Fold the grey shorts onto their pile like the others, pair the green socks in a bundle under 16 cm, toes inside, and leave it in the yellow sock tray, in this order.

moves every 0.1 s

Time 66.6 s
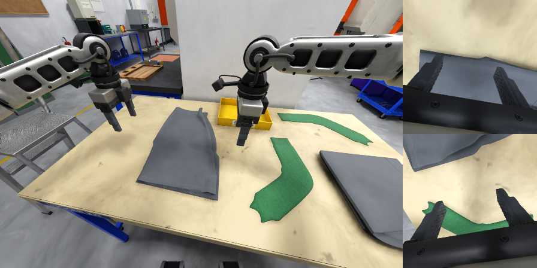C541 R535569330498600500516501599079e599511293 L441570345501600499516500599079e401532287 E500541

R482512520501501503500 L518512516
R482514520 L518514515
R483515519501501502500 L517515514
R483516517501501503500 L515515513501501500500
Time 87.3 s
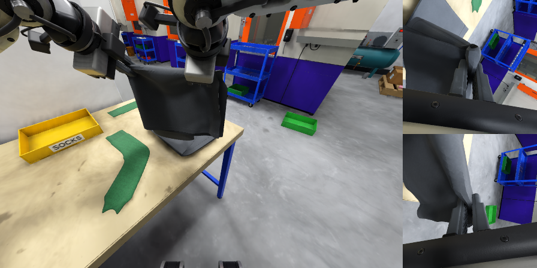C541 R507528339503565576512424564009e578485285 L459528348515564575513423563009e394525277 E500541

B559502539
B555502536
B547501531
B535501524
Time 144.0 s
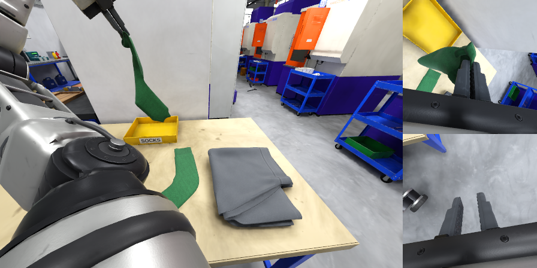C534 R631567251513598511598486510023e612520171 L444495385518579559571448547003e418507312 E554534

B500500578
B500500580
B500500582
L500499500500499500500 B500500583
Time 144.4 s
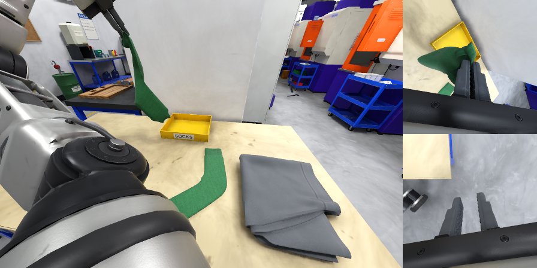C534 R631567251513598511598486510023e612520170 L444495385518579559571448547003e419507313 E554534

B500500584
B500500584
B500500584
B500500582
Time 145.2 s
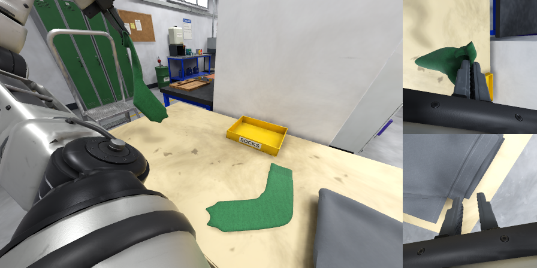C534 R631567251513598511598486510023e612520171 L444495385518579559571448548003e418506312 E554534

B500500567
B500500561
L501500500 B500500556
B500500550
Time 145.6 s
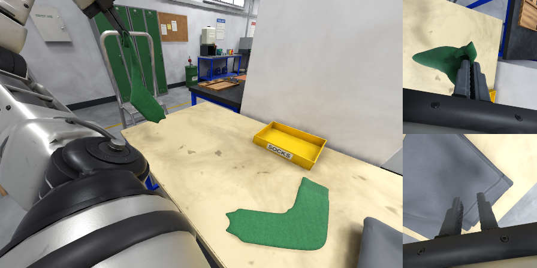C534 R631567251513598511598486510023e612520172 L444495385518579559571448548003e417506312 E554534

B500500544
R501500499 L500500500500500500500 B500500538
B500500531
L501500500 B500500524
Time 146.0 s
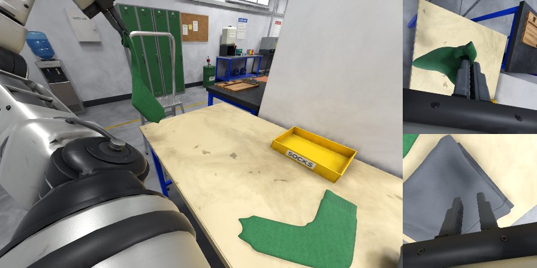C534 R631567251513598511598486510023e613520173 L444495385518579559571448547003e417506311 E554534

B500500517
R500500499 L502500501 B500500510
hold
hold
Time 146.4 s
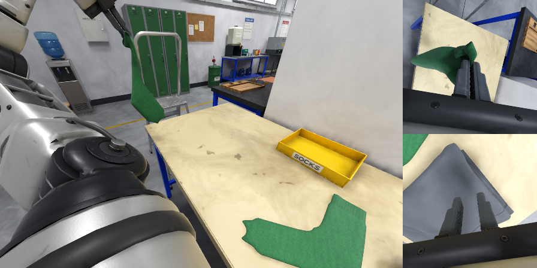C534 R631567251513598511598486510023e613520174 L445495386518579559571448547003e416506310 E554534

hold
hold
hold
hold
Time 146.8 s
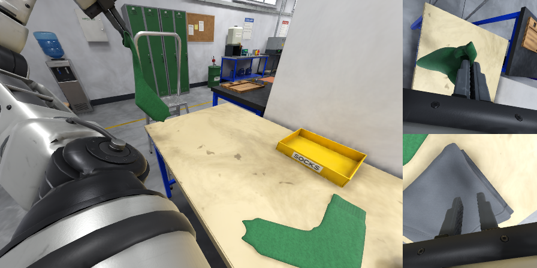C534 R631567251513598511598486510023e613520174 L445495386518579559571448547003e416506310 E554534

hold
hold
E487501
E461504
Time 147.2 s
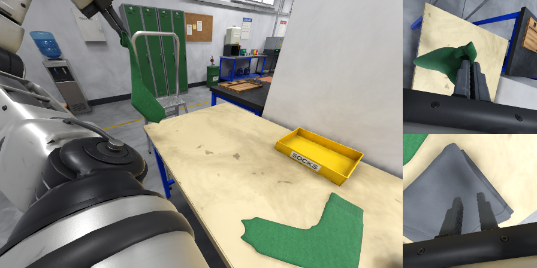C534 R630567254513598512598486512023e615520177 L440495384516579559570448549003e414506308 E553535

E426507
E396510
E376512
E372512
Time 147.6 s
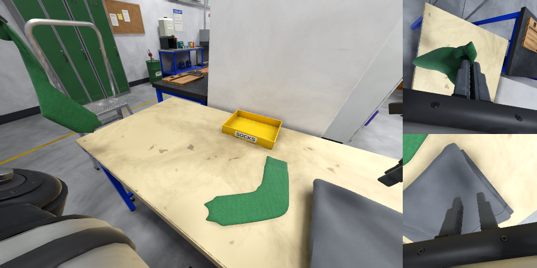C537 R607566305507598516584486553023e626519228 L380494342490579561542448574003e389505262 E528537

E384511
E411508
E447505
hold
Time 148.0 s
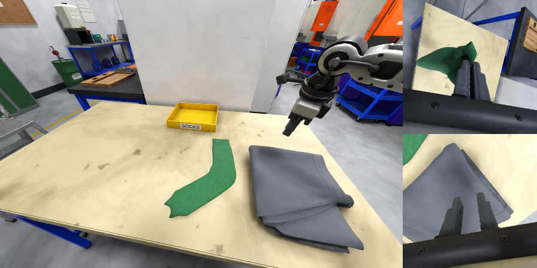C539 R573565336501598517559486579023e618518272 L348493289469579553513448585003e385505217 E507539

hold
hold
hold
hold
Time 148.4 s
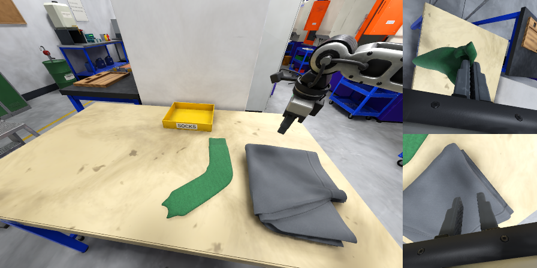C539 R571565338500598518558486580023e618518273 L347493287468579552511448585003e385505215 E506539

hold
hold
hold
hold
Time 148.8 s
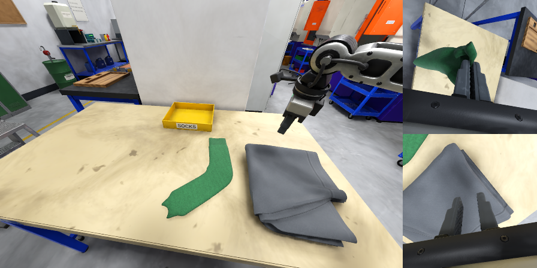C539 R571565338500598518558486580023e618518273 L347493287468579552511448585003e385505215 E506539

hold
hold
hold
hold
L501504505500501500500
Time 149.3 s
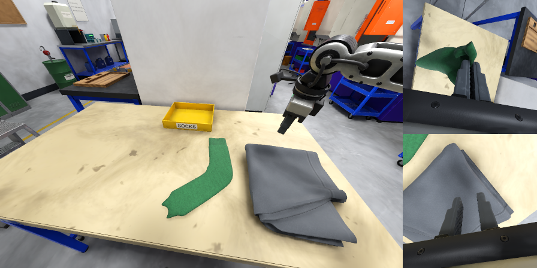C539 R571565338500598518558486580023e618518273 L347493287468579552511448585003e385505215 E506539

L502508510501502501500
L504513517502504501500
L507517522502505501500
L509520526502506502500
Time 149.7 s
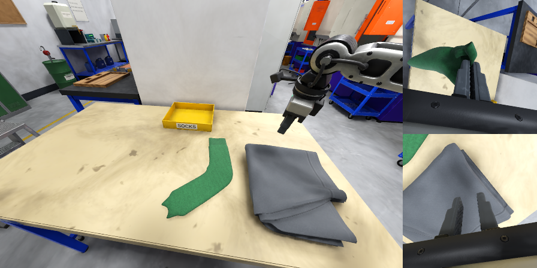C539 R571565338500598518558486580023e618518273 L349498293469577556517447583003e383509217 E506539

L511522529503507503500
L513522530503508502500
L514520528503507502500
L515517527503507502500
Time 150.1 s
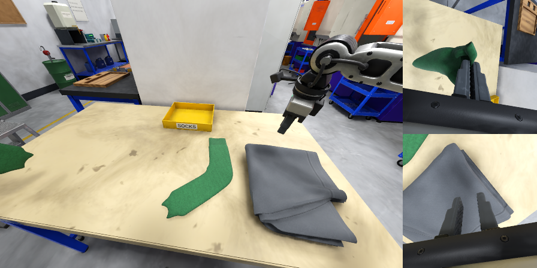C539 R571565338500598517558486580023e618518273 L353507304473574561526445579003e380516220 E506539

L516513525503508502500
L518509523503508502500
L520506521502508502500
L523504520499508502500
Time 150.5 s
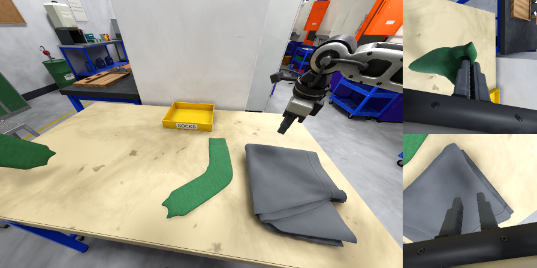C539 R571565338500598518558486580023e618518273 L362512316478570567538443572003e379518223 E506539

L525503519496509502500e495507528
L528502519494510503500e495510538
L529501519494509503500e498509540
L525502515495507501500e501494521
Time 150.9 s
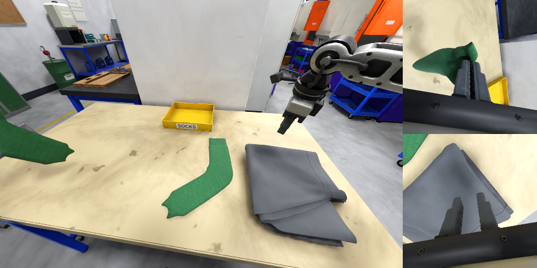C539 R571565338500598518558485580023e618518273 L374513325484575564550450571003e377521237 E506539

L519502510496505500500e503482501
R499499500 L517498508498505501500e504477496
R500501500 L520499510498506501500
L526500514496507502500
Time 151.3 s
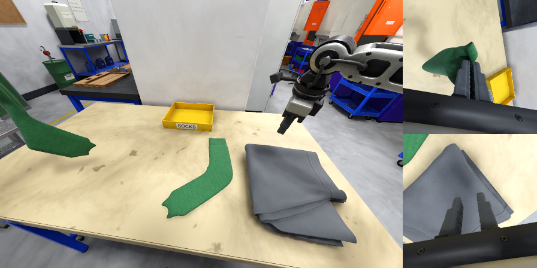C539 R571565338500598518558485580023e618518274 L382514329488578561556454569003e379513238 E506539

L533501516494508502500
L538501517494509502500
L539501517494510502500
L537501515494510502500
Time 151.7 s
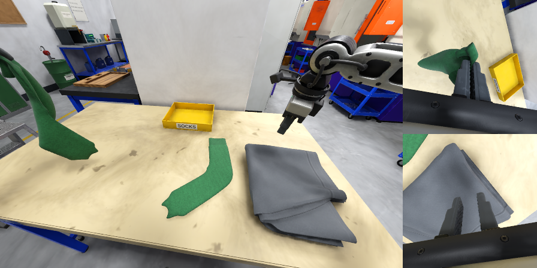C539 R571565338500598518558485580023e618518273 L395514335492583556564462566003e385498242 E506539

L535500513494510502500
L533500512494510501500
L531500510494510501500
L527501508494509502500
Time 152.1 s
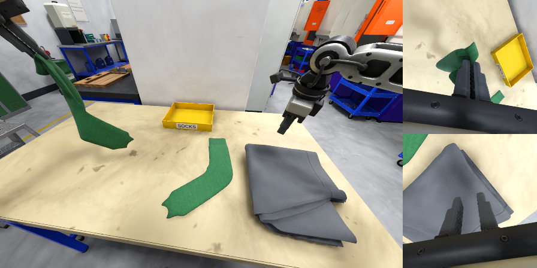C539 R571565338500598518558485580023e618518273 L412515342498588547576471558003e392488250 E506539

L524500506495510502500
L521500504497512502500
L519500503499513502500
L518500503501515502500
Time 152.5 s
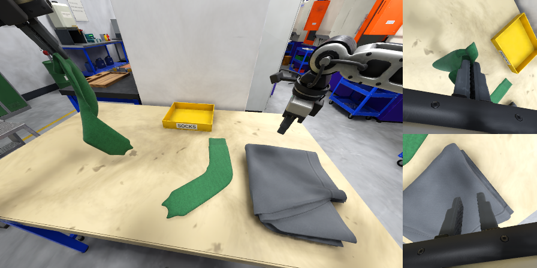C539 R571565338500598518558485580023e618518273 L421515344502591542585476546003e397484255 E506539

L518500503501516502500
L518500503501515501500
L518499503501515501500
L517499502502515501500
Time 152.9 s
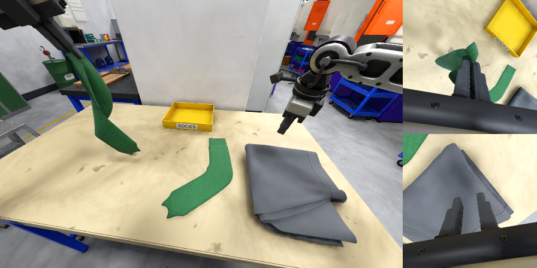C539 R571565338500598518558486580023e618518273 L429515345510590542594478525003e397484257 E506539

L517500502502516501500
L517501502501516502500e501504509
L517499502501515502500
L517500501501515502500
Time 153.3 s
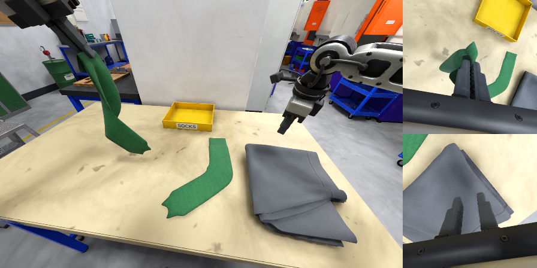C539 R571565338500598517558486580023e618518273 L437515346517590541598480502003e398485260 E506539

L517500501501515501500
L516500501501515501500
L516499500501515501500
L516499499501516502500
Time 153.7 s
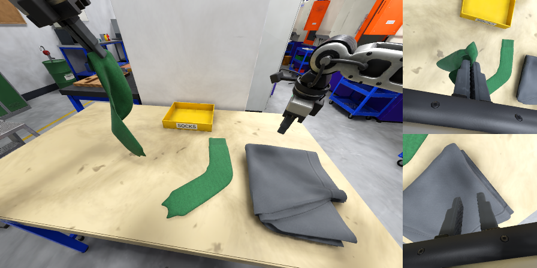C539 R571565338500598518558486580023e618518273 L443515346524589538597482482003e399485264 E506539

L516500499501516502500
L515500499502515501500
L514500499502515501500
L514499498501515501500
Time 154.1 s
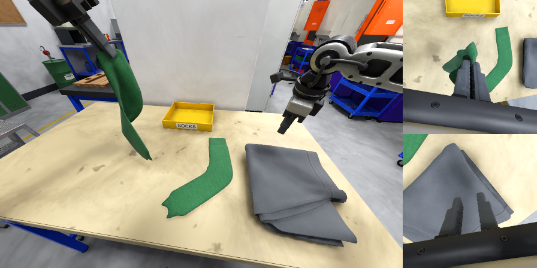C539 R571565338500598518558485580023e618518273 L451514346530589533589485457003e401485267 E506539

L514499498501515502500
L514499497501516502500
L513500496501516502500
L513500496501515501500
